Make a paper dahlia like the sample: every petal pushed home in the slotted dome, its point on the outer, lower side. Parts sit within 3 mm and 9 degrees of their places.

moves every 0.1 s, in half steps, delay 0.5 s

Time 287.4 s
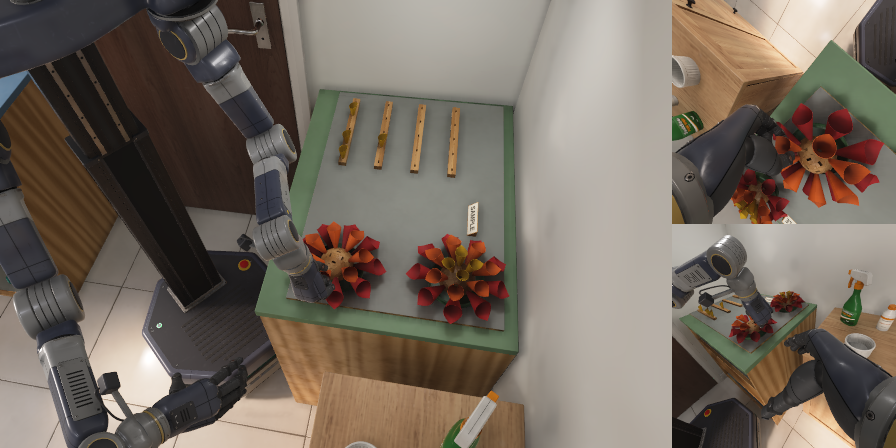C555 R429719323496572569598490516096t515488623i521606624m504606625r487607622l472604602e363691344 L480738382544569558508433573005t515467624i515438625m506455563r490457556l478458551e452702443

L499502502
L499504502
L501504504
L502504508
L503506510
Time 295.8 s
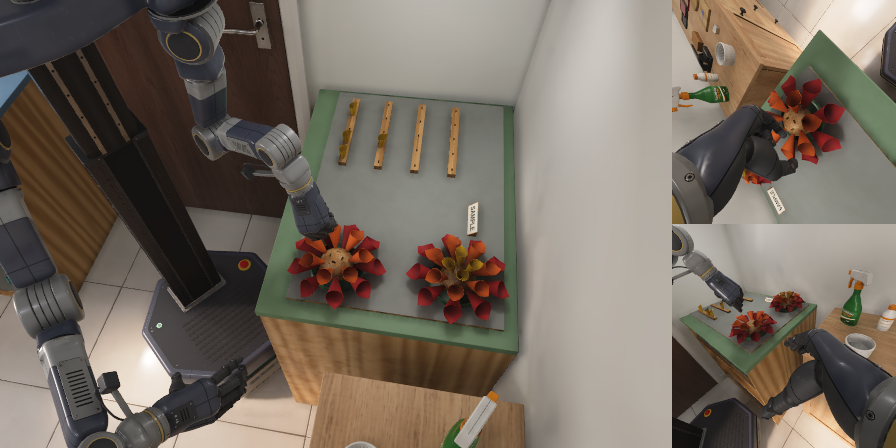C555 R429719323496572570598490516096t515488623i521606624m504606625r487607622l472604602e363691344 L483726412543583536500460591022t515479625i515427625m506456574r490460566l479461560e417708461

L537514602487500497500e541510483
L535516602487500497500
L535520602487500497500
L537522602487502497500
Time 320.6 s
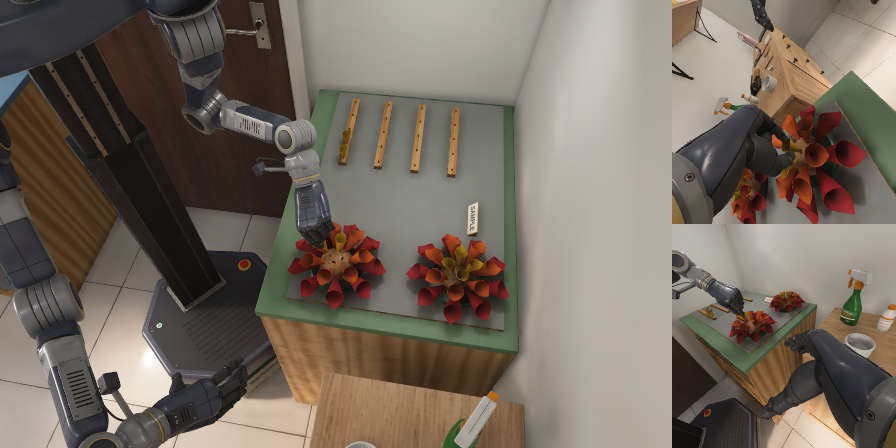C555 R429719323496572569598490516096t515488623i521606624m504606625r487607622l472604602e364691343 L479732401531594488506510599005t516467623i516440625m507455562r490457556l478458551e409704479

hold
L501500502498500499500
L502500499496500501500
L502502499496500501500
L502502499
L502504501498500501500
L502504501
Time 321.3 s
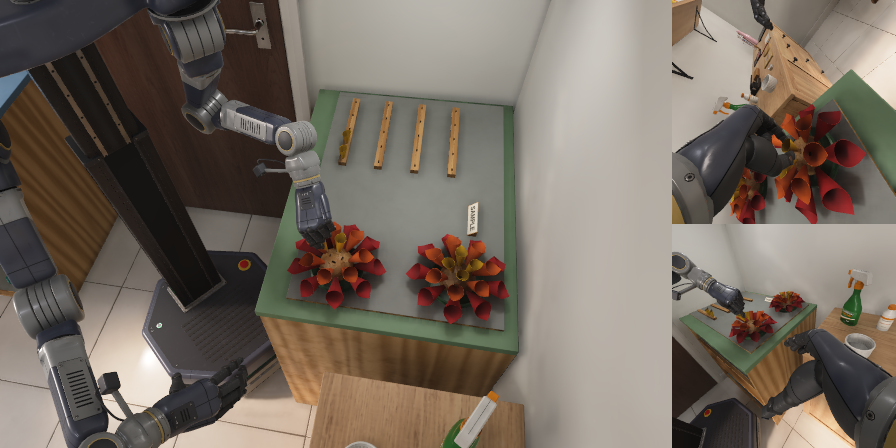C555 R429719323496572569598490516096t515488623i521606624m504606625r487607622l472604602e364691343 L479733401532594488506510599005t516467623i516440625m507455562r490457556l478458551e409704479

L500504500
L500502500
hold
hold
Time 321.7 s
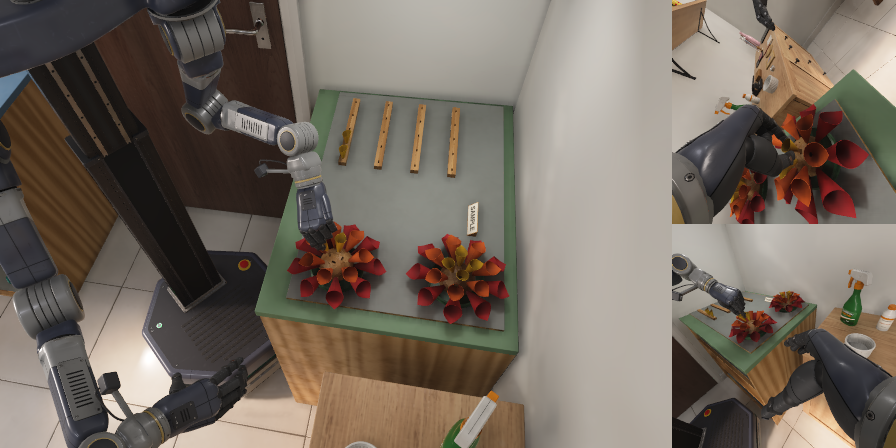C555 R429719323496572569598490516096t515488623i521606624m504606625r487607622l472604602e364691343 L480733401531594486506513599005t516467623i516440625m507455562r490457556l478458551e409704479

L499500502
hold
hold
hold
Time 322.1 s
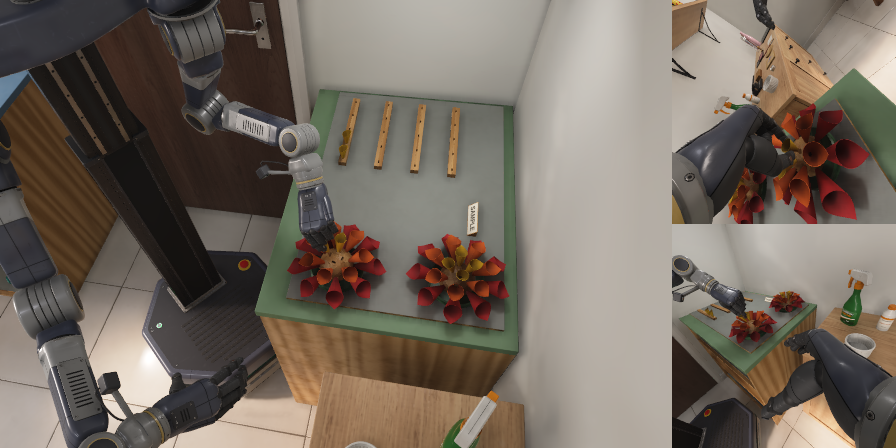C555 R429719323496572569598490516096t515488623i521606624m504606625r487607622l472604602e364691343 L481734401531594486506513599005t516467623i516440625m507455562r490457556l478458551e409704479

L498500501t500493499i501508498
hold
L499504502
L501506502
L502506499
L504506499500498500500
L502508499
L502508499500500500500
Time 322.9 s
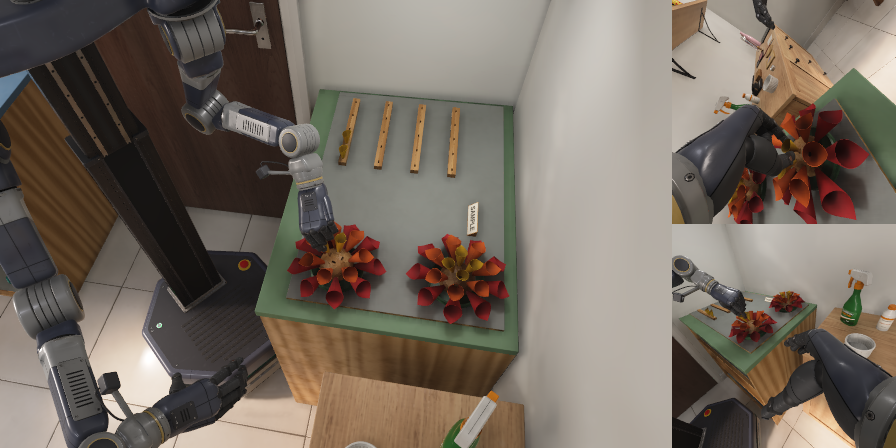C555 R429719323496572569598490516096t515488623i521606624m504606625r487607622l472604602e364691343 L481734401531594486506513599005t515468624i516440625m507455562r490457556l478458551e409704479

L501506502
L501504502
hold
hold
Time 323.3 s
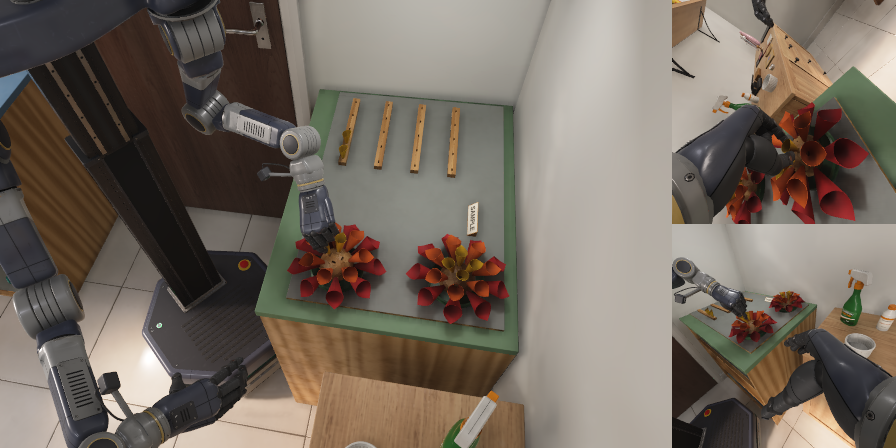C555 R429719323496572569598490516096t515488623i521606624m504606625r487607622l472604602e364691343 L481736400531594486506513599005t515468624i516440625m507455562r490457556l478458551e409704479

Lt501494498i501506498
Lt500498499i500502499
Lt500501500i500499500
Lt500502500i500498500
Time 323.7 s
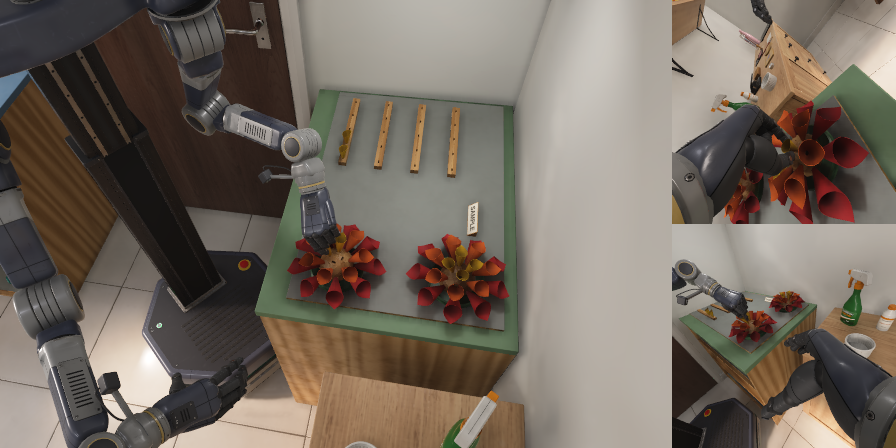C555 R429719323496572569598490516096t515488623i521606624m504606625r487607622l472604602e364691343 L482738400531594486506513599005t515467624i516440625m507455562r490457556l478458551e409704478

Lt500503500i500497500
Lt500504500i500496500
Lt500508500i499491500m500501505r500502503l500501504
Lm500501506r500501503l500501503
Li500495500m500500506r500502507l501502506
Li500498500m499500506r500500504l501501502
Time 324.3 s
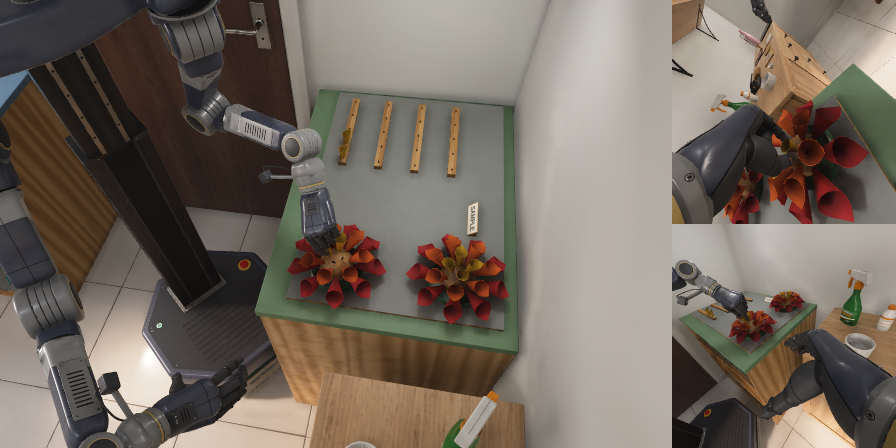C555 R429719323496572569598490516096t515488623i521606624m504606625r487607622l472604602e364691343 L482738400531594486506513599008t515470624i516437625m507455562r490457556l478458551e409704478

L498496501m499500506r500500503l501502503
L495486503m500501504r500500502l501501503
L489474505m500500502r500500502
L487468507m500500501r500500502
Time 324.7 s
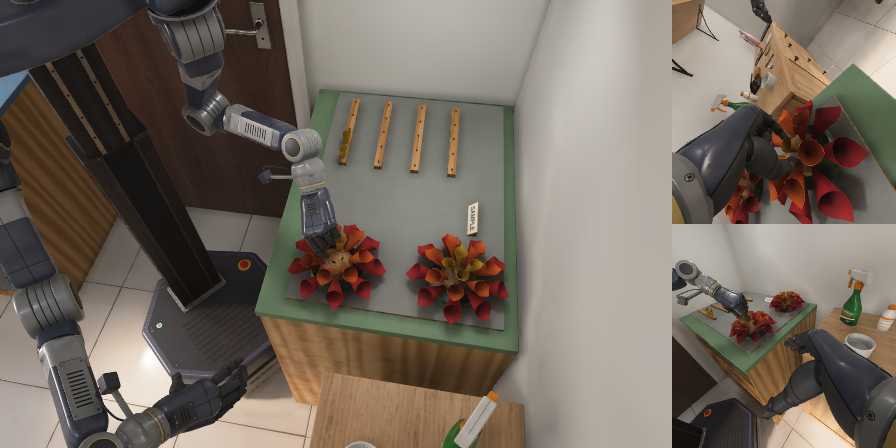C555 R429719323496572569598490516096t515488623i521606624m504606625r487607622l472604602e364691343 L482738400531594486506513599019t515477624i515429625m507456567r490458559l478459554e409704478

L487468507500498500500
L492480510500494500500r500501501l500500501
L497490513498488501500r500501501
L501496518497478503500
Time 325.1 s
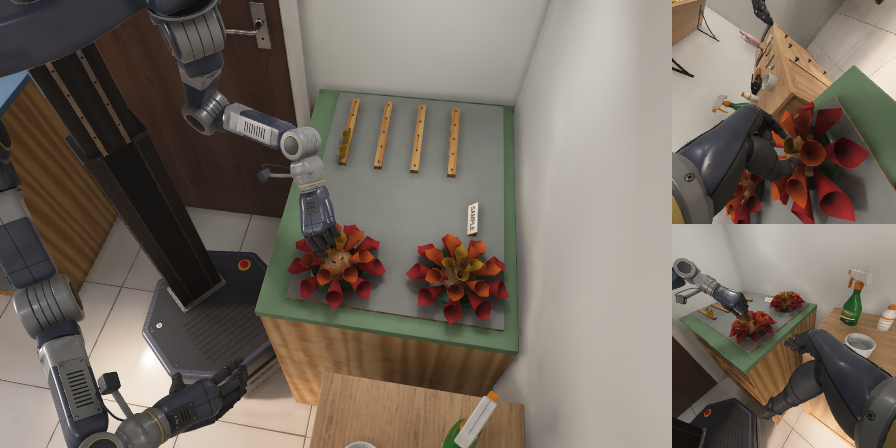C555 R429719323496572569598490516096t515488623i521606624m504606625r487607622l472604602e364691343 L481736401531594486506513599020t515478624i515428625m506457573r490459563l479461558e409704478

L502498522495472503500
L503500528495468503500
L504500530497464503500
L506500530497462503500
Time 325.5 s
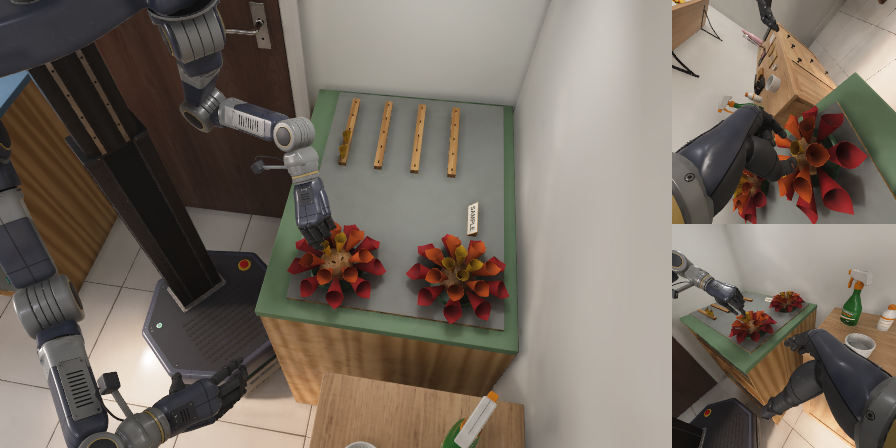C555 R429719323496572569598490516096t515488623i521606624m504606625r487607622l472604602e364691343 L479731402531594487502513599020t515478624i515428625m506457574r490459565l479462559e408703480

L507500527494462502500
L508500529494462502500
L509500533497462503500
L509502535497462503500
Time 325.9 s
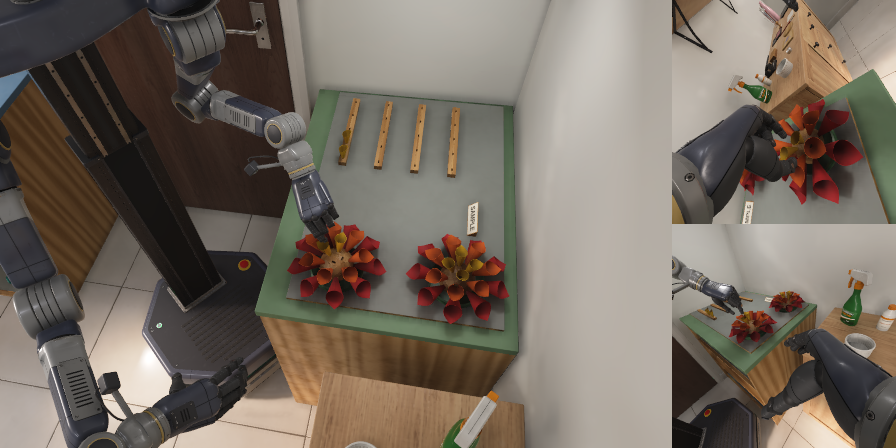C555 R429719323496572569598490516096t515488623i521606624m504606625r487607622l472604602e364691343 L480730408531595491480516597020t515478624i515428625m506457574r490460566l479462560e403700485

L510502537497464503500
L510502539495464503500
L513502540494462502500
L513502542496462501500
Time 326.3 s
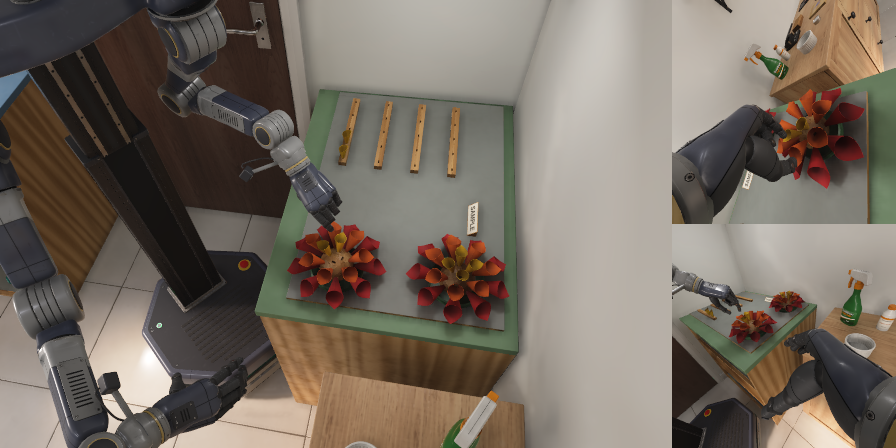C555 R429719323496572569598490516096t515488623i521606624m504606625r487607622l472604602e364691343 L482730414531595497453519586020t515478624i515428625m506457574r490460566l479462560e396696487

L513502542497462503500
L514504544497464503500e485500473
L516504545496464501500e495500489
L517504547496462501500e503502497
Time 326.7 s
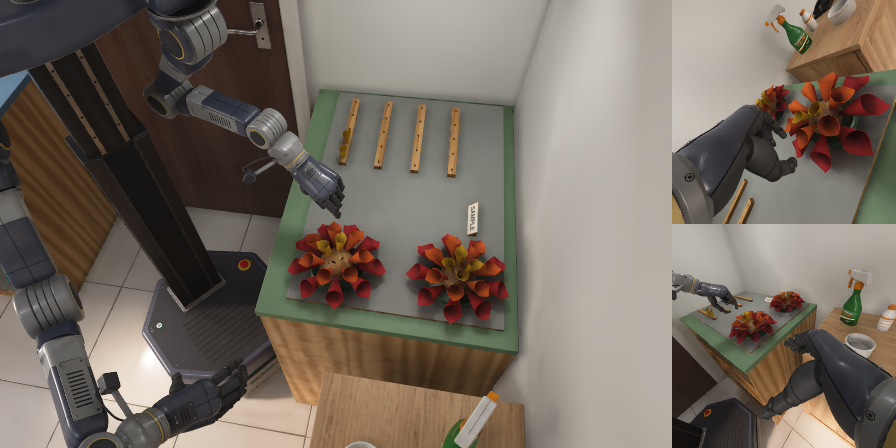C555 R429719323496572569598490516096t515488623i521606624m504606625r487607622l472604602e364691343 L484731422529596502430520569020t515478624i515428625m506457574r490460566l479462560e388694483

L517504549497462503500e508506498
L517504549497462503500e508508492
L517504549496462501500e510510491
L515506550496462501500e512512491
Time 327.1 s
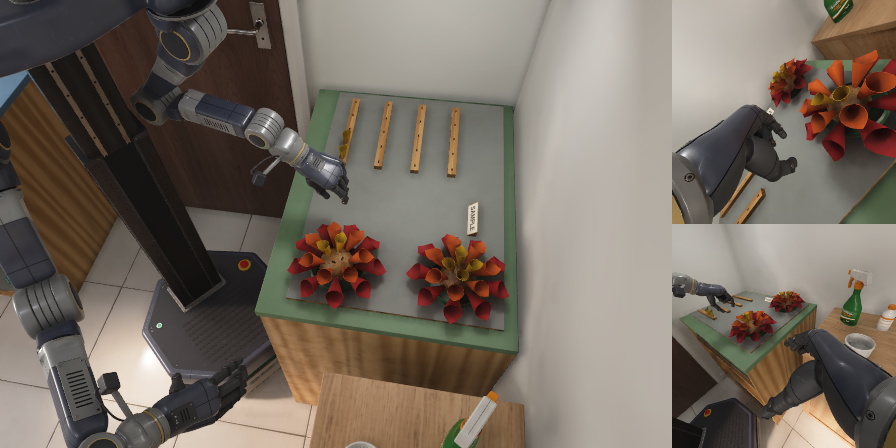C555 R429719323496572569598490516096t515488623i521606624m504606625r487607622l472604602e364691343 L487732432526596507413520545020t515478624i515428625m506457574r490460566l479462560e383693477

L515506550496462501500e517512493
L517504549496462501500e517514487
L517504549496464501500e521516484
L515506550496464501500e520516482
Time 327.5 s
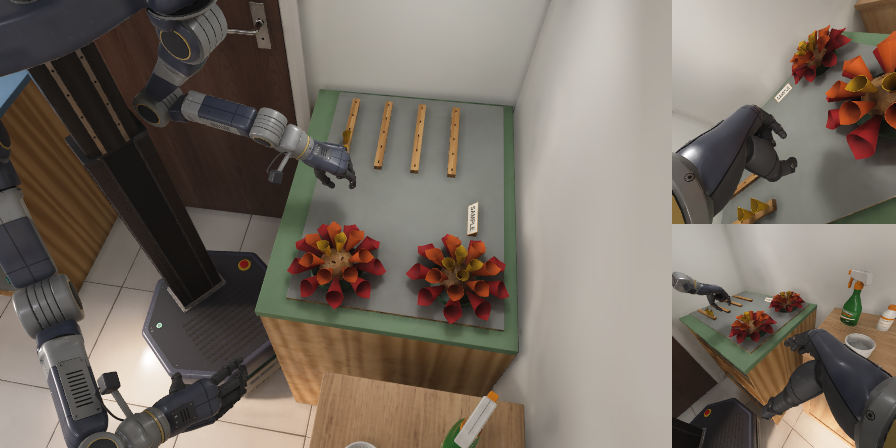C555 R429719323496572569598490516096t515488623i521606624m504606625r487607622l472604602e364690343 L491733442522597511404520518020t515478624i515428625m506457574r490460566l479462560e384694476

L515506550494462502500e519518470
L515506550494462502500e521518463
L513506548496462501500
L513506548496462501500
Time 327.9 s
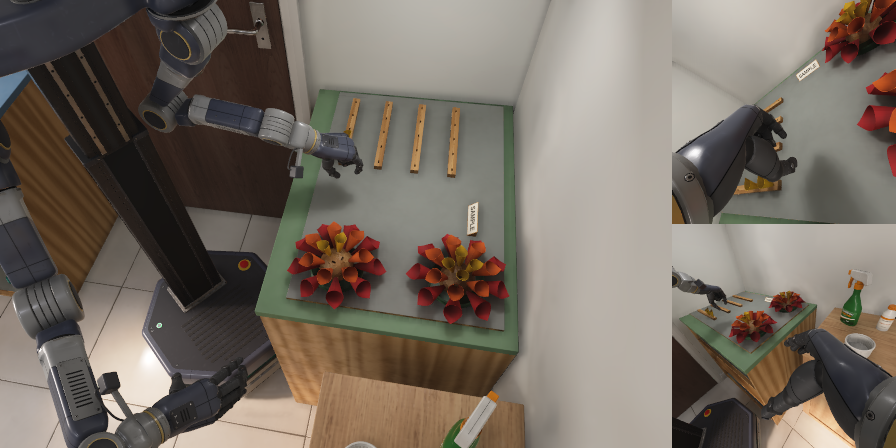C555 R429719323496572569598490516096t515488623i521606624m504606625r487607622l472604602e364691343 L495734455517598513403519485020t515478624i515428625m506457574r490460566l479462560e388697473

L513506548496464501500
L511506549496464501500
L508506547496462501500
L507506544494462502500
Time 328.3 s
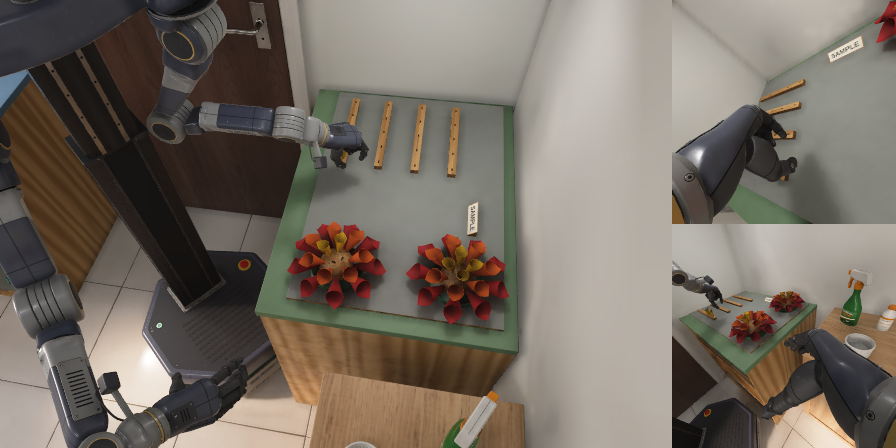C555 R429719323496572569598490516096t515488623i521606624m504606625r487607622l472604602e364690343 L498736464512598513410517461020t515478624i515428625m506457574r490460566l479462560e391700468

L507508544494462502500
L507508542496464501500
L504506540496464499500
L502506539494462500500
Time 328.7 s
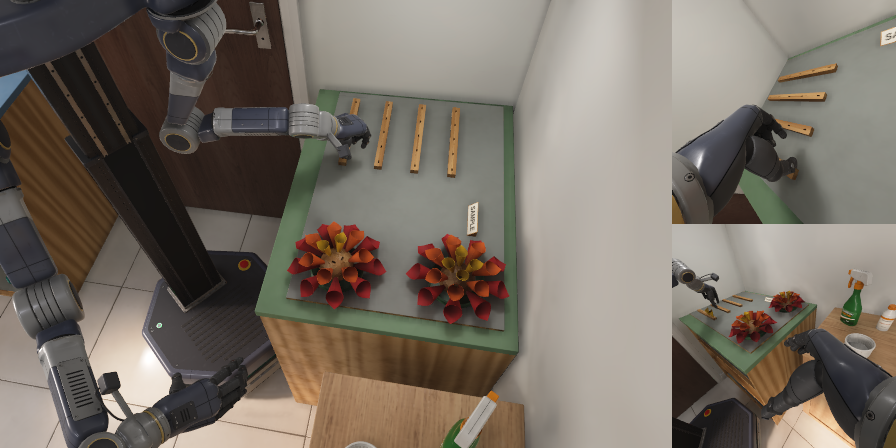C555 R429719323496572569598490516096t515488623i521606624m504606625r487607622l472604602e364690343 L501737474508599513424514436020t515478624i515428625m506457574r490460566l479462560e398703463

L501508537494462502500
L501508535494464502500
L498506533494464502500
L496506530494466502500
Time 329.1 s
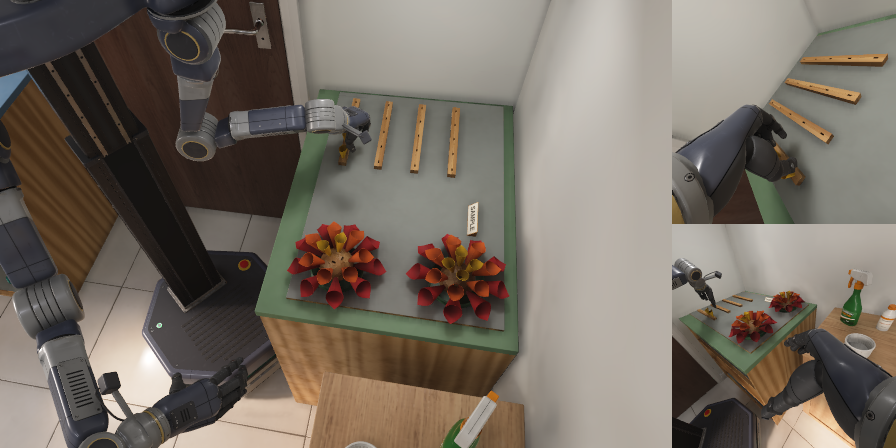C555 R429719323496572569598490516096t515488623i521606624m504606625r487607622l472604602e364690343 L502739483504599510445511417020t515478624i515428625m506457574r490460566l479462560e406706459

L495508528496468501500
L494508526496472501500
L492506523496478501500
L488508516498484501500
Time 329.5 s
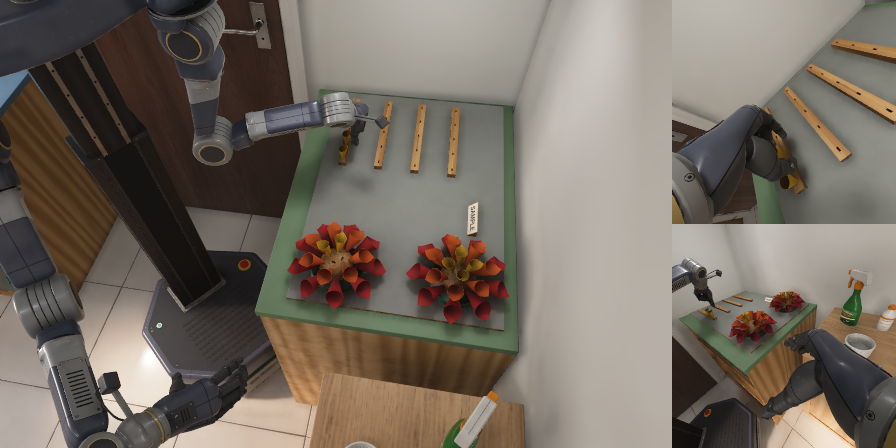C555 R429719323496572569598490516096t515488623i521606624m504606625r487607622l472604602e364690343 L503741491501600506471506404020t515478624i515428625m506457574r490460566l479462560e416708457

L482510511498490501500
L475514507
L469516502
L473512501
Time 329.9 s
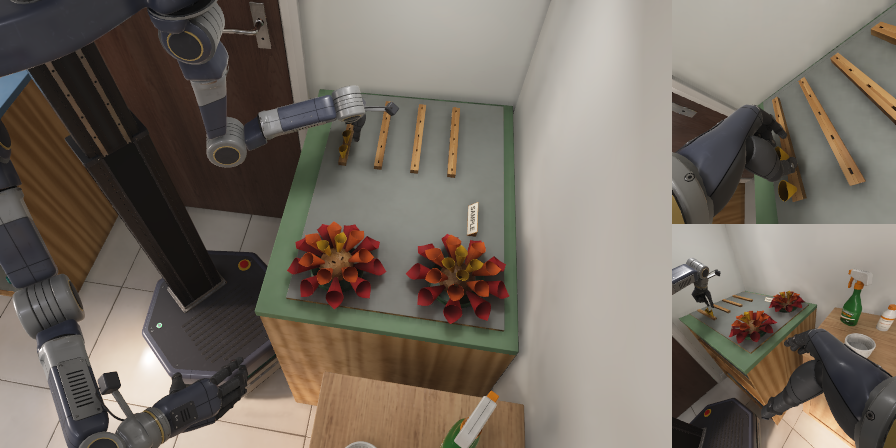C555 R429719323496572569598490516096t515488623i521606624m504606625r487607622l472604602e364690343 L502743497499600502494502400020t515478624i515428625m506457574r490460566l479462560e423708456

L482508501
L487506499
L492504500
hold
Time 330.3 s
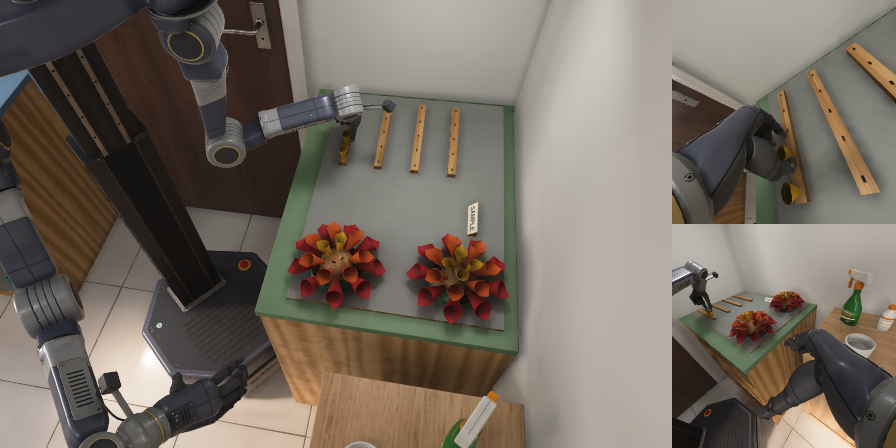C555 R429719323496572569598490516096t515488623i521606624m504606625r487607622l472604602e364690343 L497746499499600501500501400020t515478624i515428625m506457574r490460566l479462560e420708456

hold
hold
hold
hold
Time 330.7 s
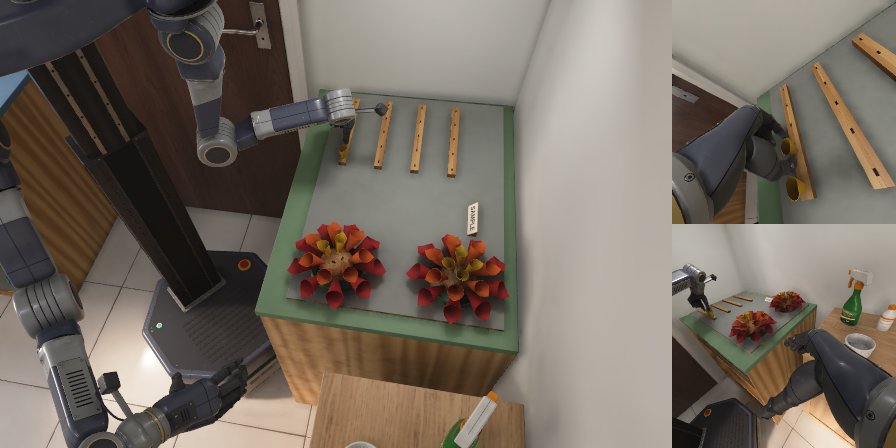C555 R429719323496572569598490516096t515488623i521606624m504606625r487607622l472604602e364690343 L494748498499600501500501400020t515478624i515428625m506457574r490460566l479462560e417708456

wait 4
Lt500499500i500501500e498502509
L500500500t500496500i500504500
L499498498501500498500
Lt500497500i500504500
Lt500497500i500505500
L500500500t500497500
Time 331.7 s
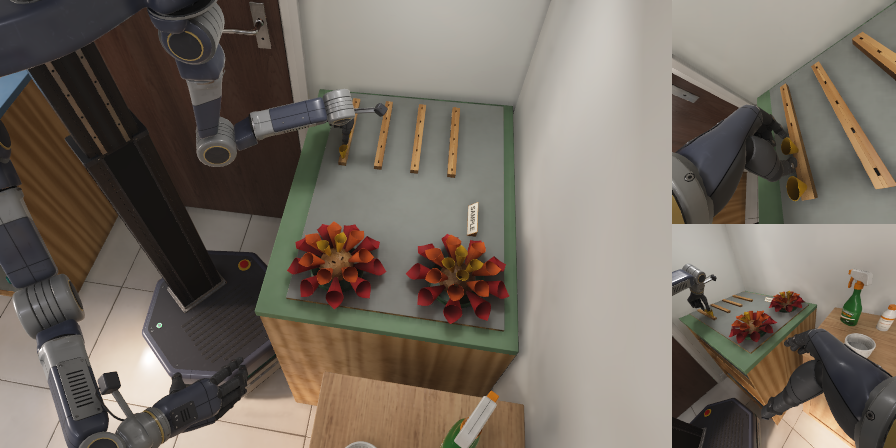C555 R429719323496572569598490516096t515488623i521606624m504606625r487607622l472604602e364690343 L494748499499600501500501400020t515478624i515428625m506457574r490460566l479462560e417708456

Lt500497500i500505500
L500498500t500497500i500505500
L499484502t500497500i500505500
L498470501t500498500i500503499
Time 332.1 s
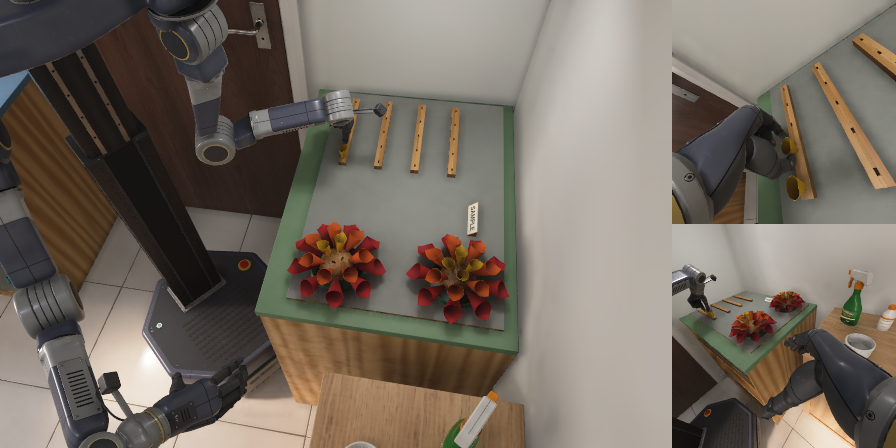C555 R429719323496572569598490516096t515488623i521606624m504606625r487607622l472604602e364691343 L493748498499600501500501400015t515474624i515432625m506457574r490460566l479462560e416708458

L499464498498502499500t501493498i501507497m500500498r500500498l500499498
L500462494497508497500t501491497i501508497m500500497r500500497l501500497
L502460485494516493500t501490498i501508498m500500497l501499497
L503462479493522489500m500500497r500500497l501499497
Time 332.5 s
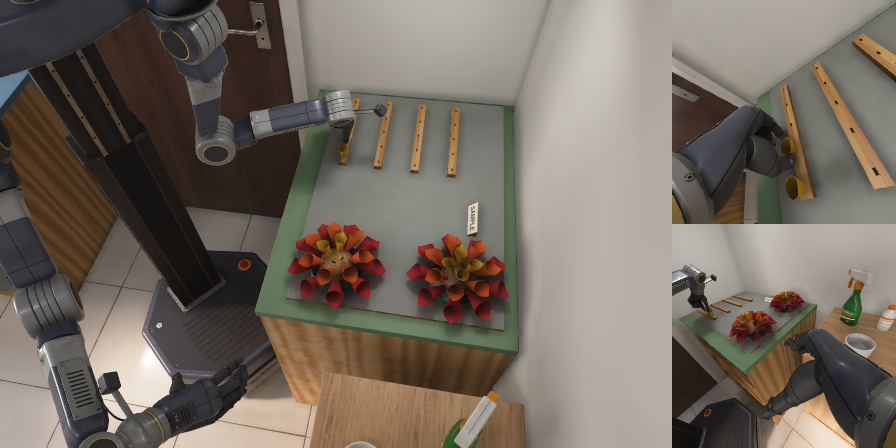C555 R429719323496572569598490516096t515488623i521606624m504606625r487607622l472604602e364691343 L494746498499600501500501400010t515472624i515436626m506457574r490460566l479462560e417708457

L503464472490528486500i501508498m500500497r500500497
L503464470490532484500m500500497l500500498
L502466467491532482500m500500497r500500497l500500498
L503468464491532482500
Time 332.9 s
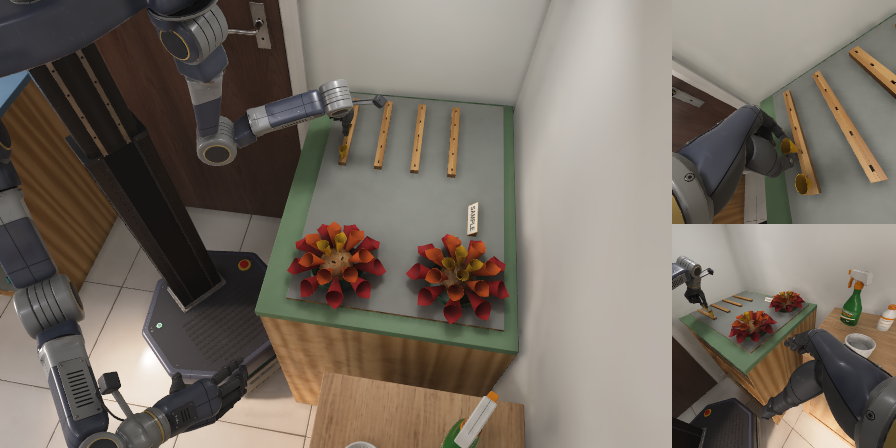C555 R430719323496572569598490516096t515488623i521606624m504606625r487607622l472604602e364691343 L494738496502600499494499400008t515470624i515438625m506457571r490460563l479461557e416708458

L502468462493534481500t500493498m500500497r500499497l500499498
L501468458495534481500t500492498i501509498m500500497l500499498e450480521
L500468452495532481500e450478523
L501470448496532478500m500499498r500499499l500499499e452476529
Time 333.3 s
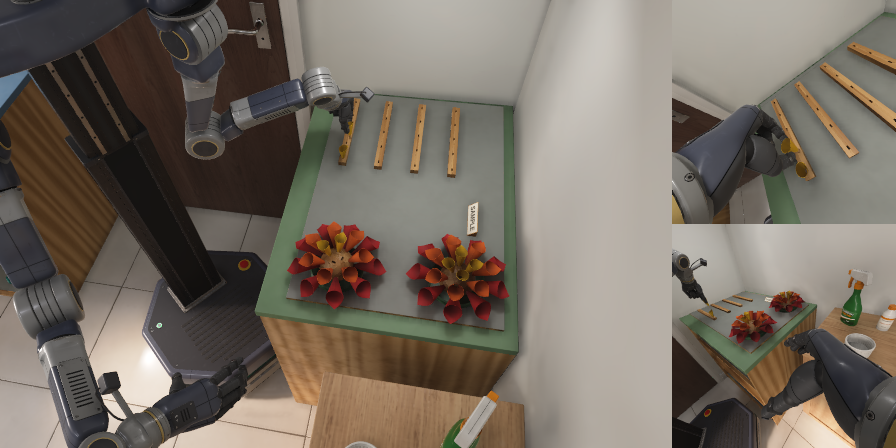C555 R429719323496572569598490516096t515488623i521606624m504606625r487607622l472604602e364691343 L496730489513599491471495404006t515469624i515438625m506456568r490460560l479460554e407706463

L501470442498532478500e453474535
L498470436501532479500
L498472428503532481500i501507498r499499499
L496474422505532480500
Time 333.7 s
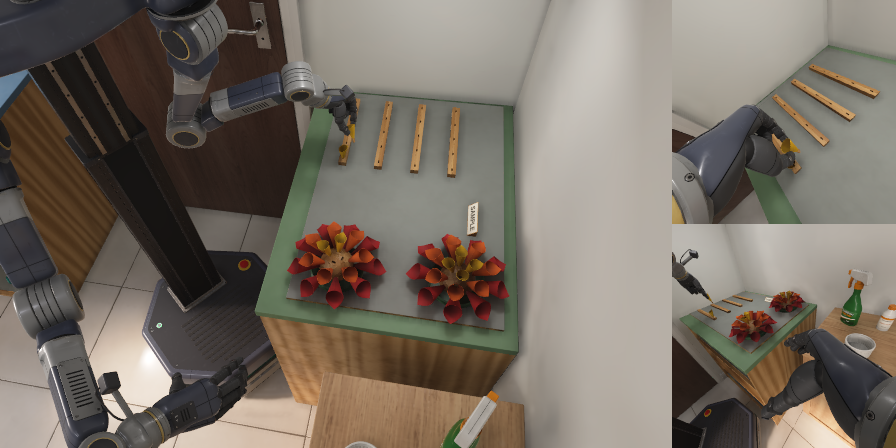C555 R429719323496572569598490516096t515488623i521606624m504606625r487607622l472604602e364690343 L497723479523596482448497415005t515468624i516439625m506456564r490459557l478459552e396702468

L494476415509532479500
L490480407514532482500
L488484400517530485500
L487490396519528487500
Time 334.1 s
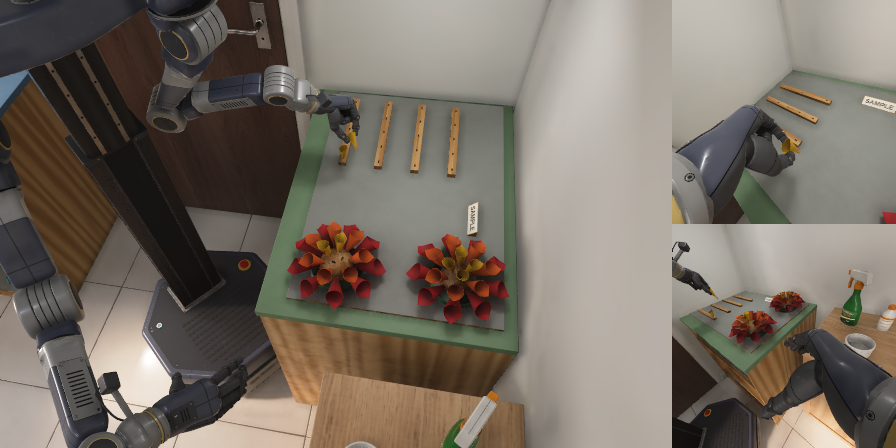C555 R429719323496572569598490516096t515488623i521606624m504606625r487607622l472604602e364691343 L497717466532592477430506428005t515468624i516440625m506455563r490458557l478458551e389698474

L485496394525528491500t501491498i501508498
L483500397528526497500
L482506401529522501500
L482512408530522504500
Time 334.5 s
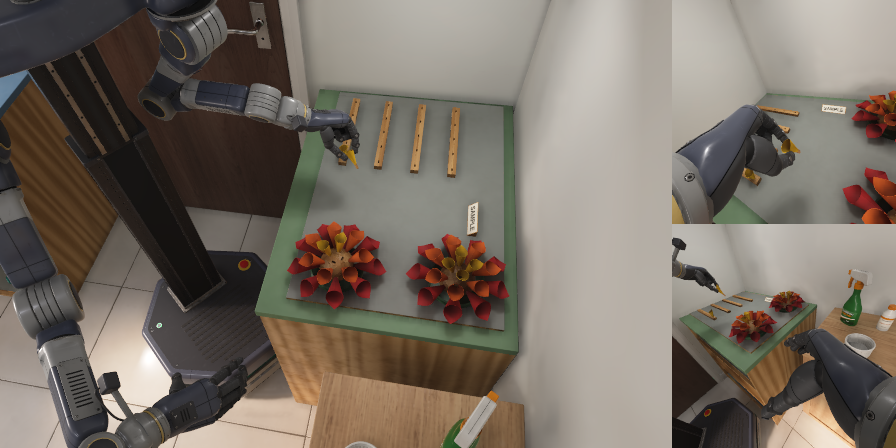C555 R429719323496572569598490516096t515488623i521606624m504606625r487607622l472604602e364691343 L496712446539589476417522448005t515468624i516440625m506455563r489458556l478458551e386693481

L482518416531520508500
L482520422532518510500
L482520430532518512500
L484522438531516517500
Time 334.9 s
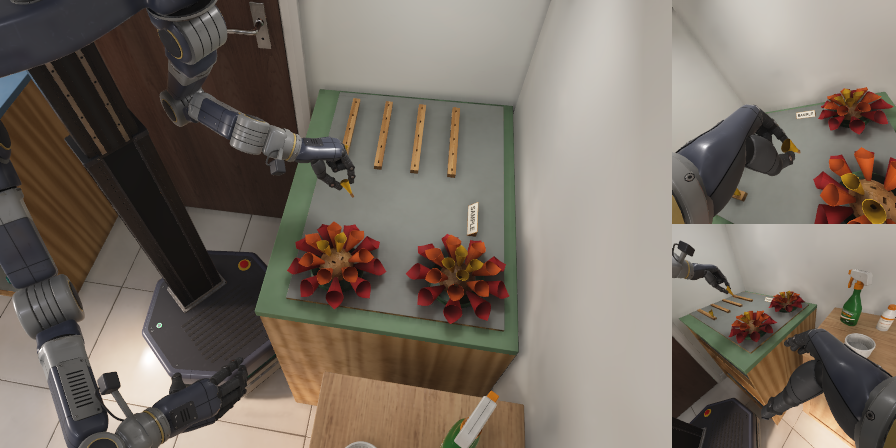C555 R429719323496572569598490516096t515488623i521606624m504606625r487607622l472604602e364691343 L492712421539591488410535474005t515467624i515440626m506455563r489458556l478458551e401702479

L486526446530516519500
L487528452528514520500
L489530459524512519500
L489534468519512516500
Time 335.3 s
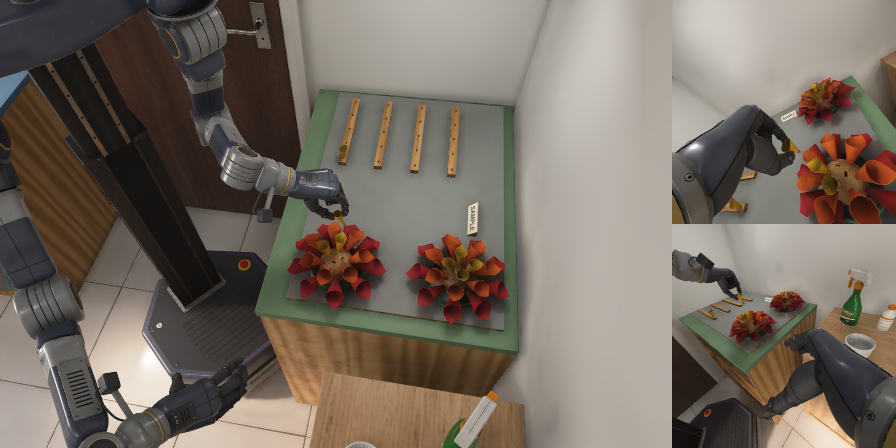C555 R429719323496572569598490516096t515488623i521606624m504606625r487607622l472604602e364691343 L488717403532595506405532496004t515467624i515440626m506455563r489458556l478458551e417708467

L492536477514510513500
L495536487511506510500
L498530499
L502520506501502502500
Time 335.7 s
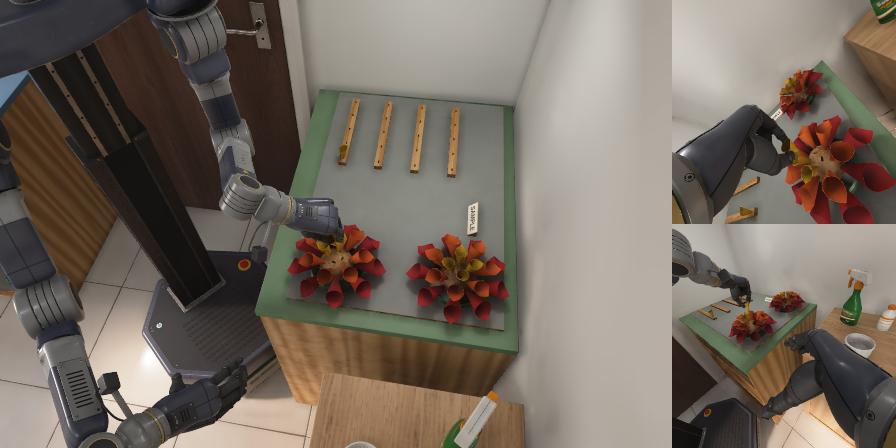C555 R429719323496572569598490516096t515488623i521606624m504606625r487607622l472604602e363691344 L485722394521595522402520510004t515467624i515440626m506455563r489458556l478458551e427709457

L502512508
hold
L499502502
hold
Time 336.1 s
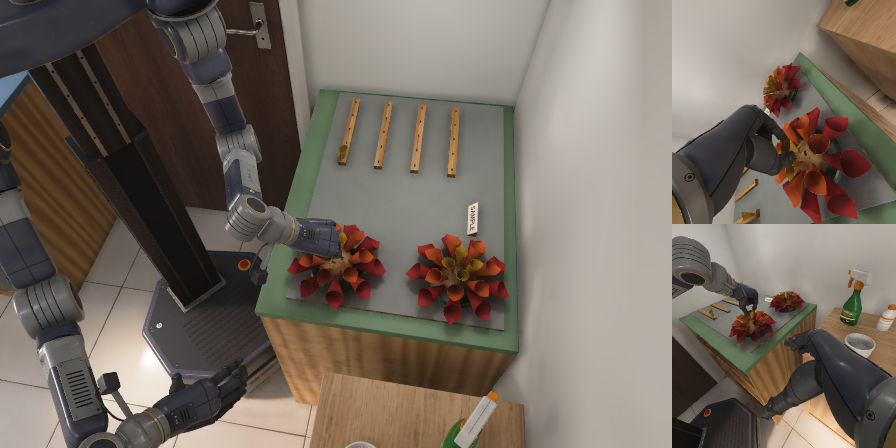C555 R429719323496572569598490516096t515488623i521606624m504606625r487607622l472604602e363691344 L484731389515594531402509517004t515467624i515440626m506455563r489458556l478458551e431708451

hold
hold
hold
hold
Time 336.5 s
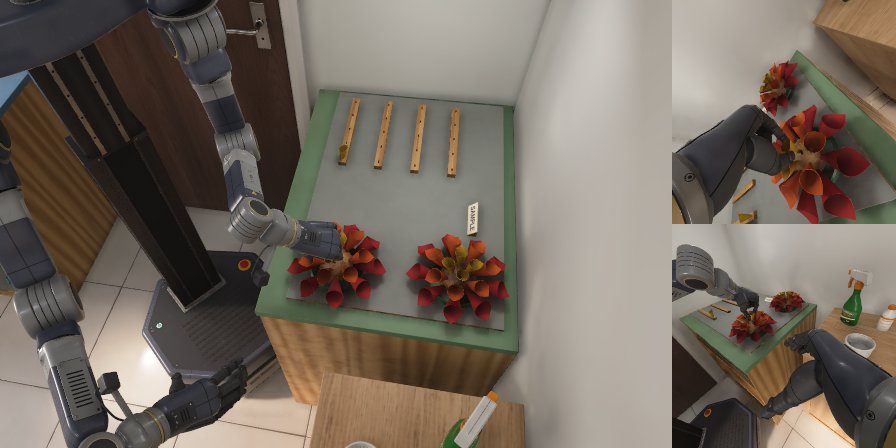C555 R429719323496572569598490516096t515488623i521606624m504606625r487607622l472604602e363691344 L484733390514594531402509518004t515467624i515440626m506455563r489458556l478458551e430708453

L501500502
L501500504
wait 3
L499498502498496499500
L499500504495492497500
L499502504495492495500
L499502504497494497500
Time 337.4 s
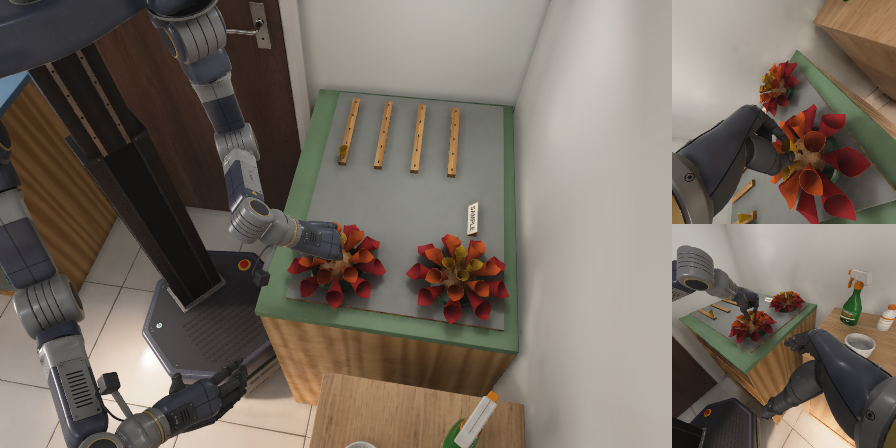C555 R429719323496572569598490516096t515488623i521606624m504606625r487607622l472604602e363691344 L484733390514594531402509518004t515467624i515440626m506455563r489458556l478458551e430708453

L499502502498496499500
L501504504
L501504504
L501502504
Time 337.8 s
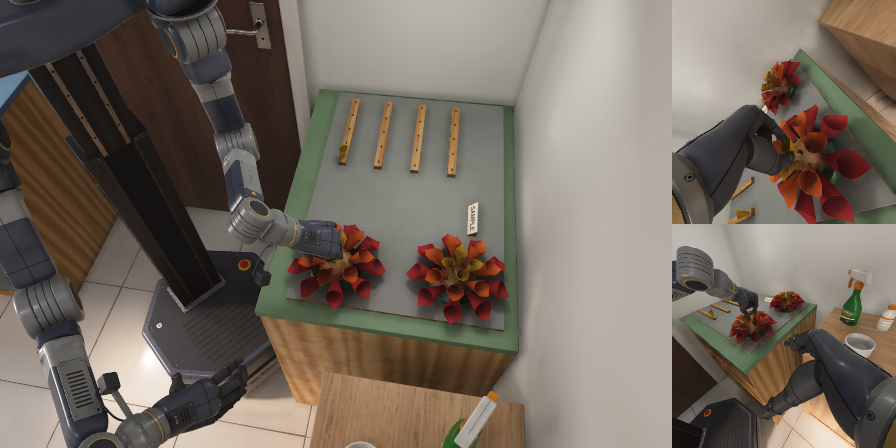C555 R429719323496572569598490516096t515488623i521606624m504606625r487607622l472604602e363691344 L484733391515594529402511514004t515467624i515440626m506455563r489458556l478458551e430708453

L499502502
hold
L499500502
hold
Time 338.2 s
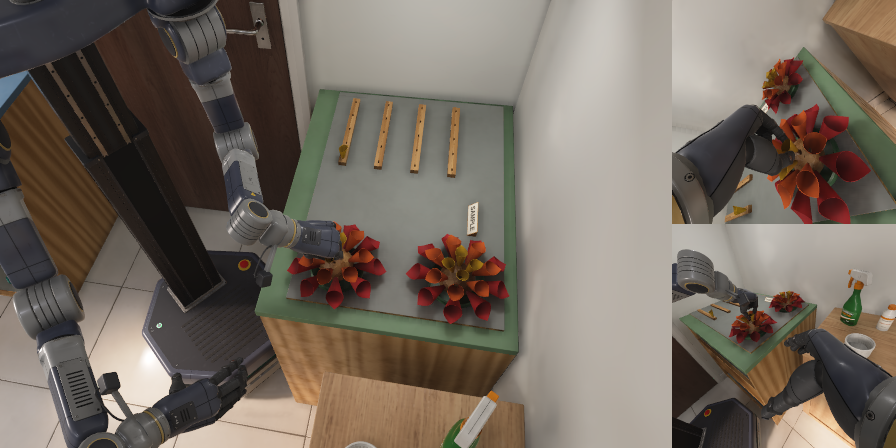C555 R429719323496572569598490516096t515488623i521606624m504606625r487607622l472604602e363691344 L484734391515595528401512511004t515467624i515440626m506455563r489458556l478458551e429708454

hold
L501502502
L501506502501500498500
L499508504
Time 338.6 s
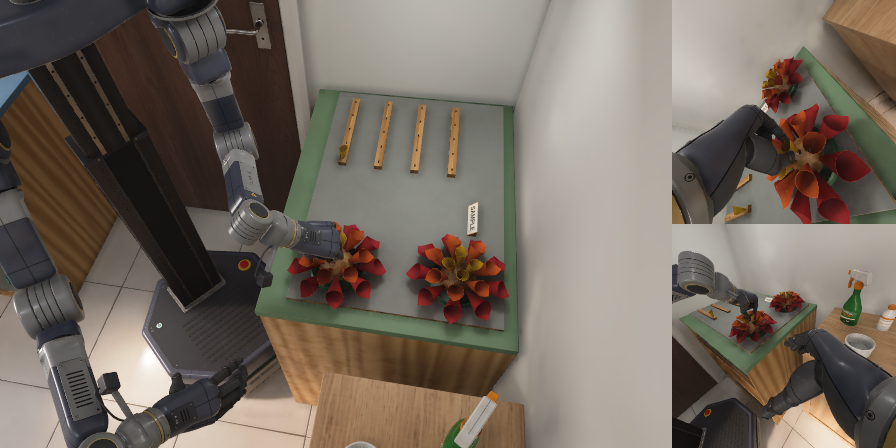C555 R429719323496572569598490516096t515488623i521606624m504606625r487607622l472604602e363691344 L484734391515595528401512511004t515467624i515440626m506455563r489458556l478458551e429708454

L499508504
L499508504
L500508506
L502506506
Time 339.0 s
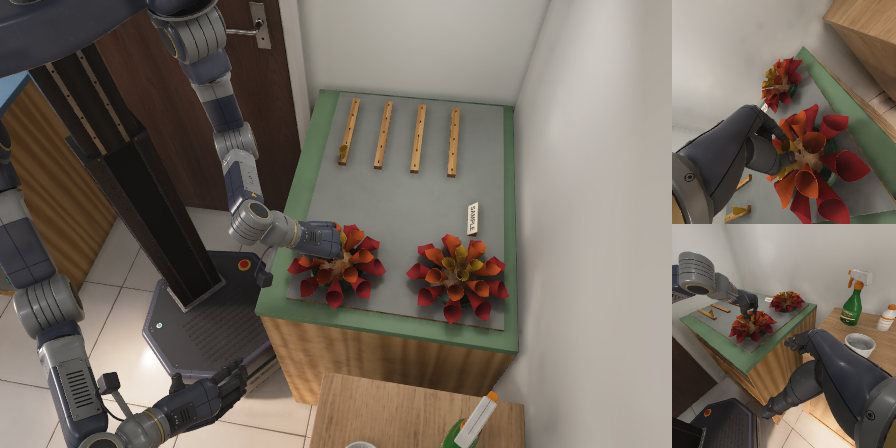C555 R429719323496572569598490516096t515488623i521606624m504606625r487607622l472604602e363691344 L484735391515595529401512511004t515467624i515440626m506455563r489458556l478458551e429708454

hold
hold
L499500502
hold
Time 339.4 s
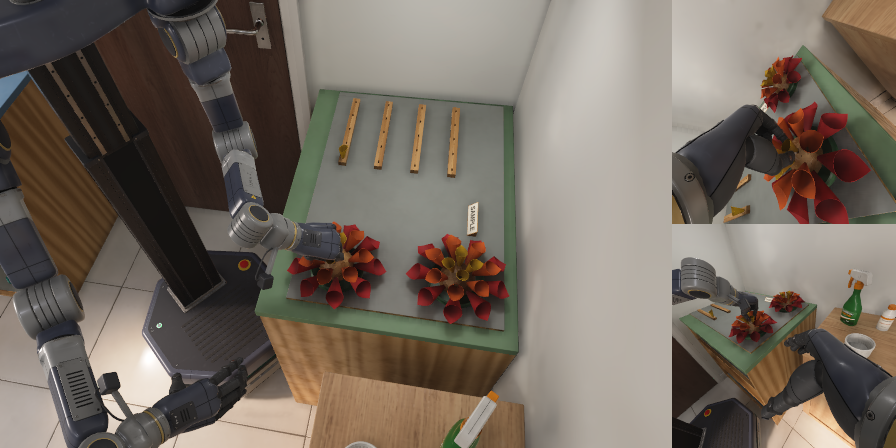C555 R429719323496572569598490516096t515488623i521606624m504606625r487607622l472604602e363691344 L484737392516594529402513512004t515467624i515440626m506455563r489458556l478458551e429709454

hold
Lt501494498i501507498
Lt500498499i500502499
Lt500501500i500499500
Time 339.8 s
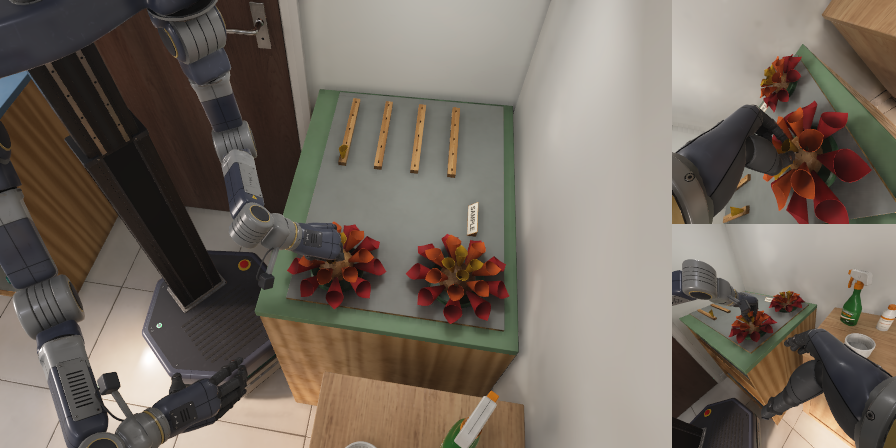C555 R429719323496572569598490516096t515488623i521606624m504606625r487607622l472604602e363691344 L485737392516594529402513512004t515467624i515440626m506455563r489458556l478458551e428709455

Lt500502500i500498500
Lt500503500i500497500
Lt500504500i499496500
Lt500508500i499492500m500500502r500500503l500501501
Lt500506500m500501507r500501504l501502505
Li500496500m500501505r500502507l500501504
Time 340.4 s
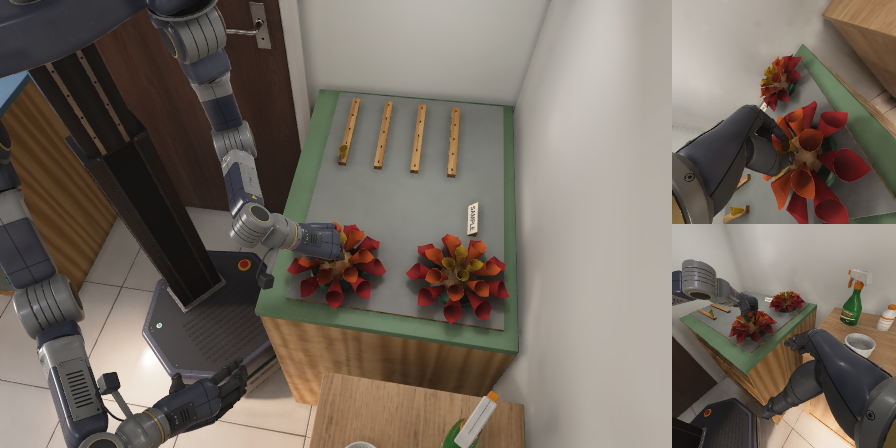C555 R429719323496572569598490516096t515488623i521606624m504606625r487607622l472604602e363691344 L485738392516594529402513512006t515468624i515438626m506455563r489458556l478458551e428709455

Lm500502505r500501504l500501503
L500496500m500501504r500499503l500500502
L497486497r500500502
L496474493l501500502
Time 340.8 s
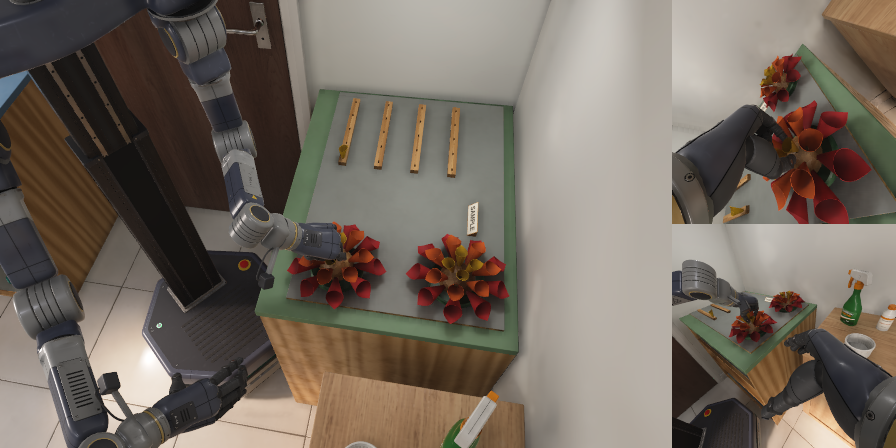C555 R429719323496572569598490516096t515488623i521606624m504606625r487607622l472604602e363691344 L485738392516594529402513512016t515475624i515432626m506455564r490458558l478459552e428709455

L494468491m500499502r500500502
L494468493r500500502l501500502
L499476504
L502484524501502502500m500499501r500501501
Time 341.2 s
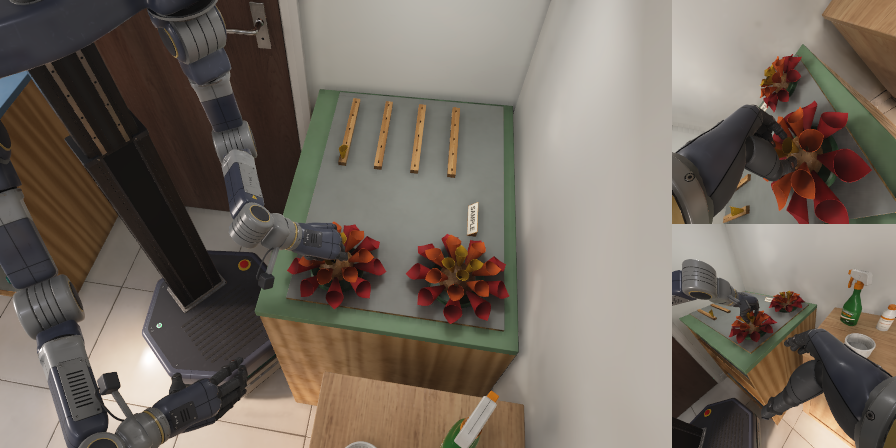C555 R429719323496572569598490516096t515488623i521606624m504606625r487607622l472604602e363691344 L485736392516594529402513512018t515477624i515429626m506458572r490459563l478460557e429709454

L507488550503504505500l500501501
L510488570506508509500
L511488588509512512500
L512490600512516515500
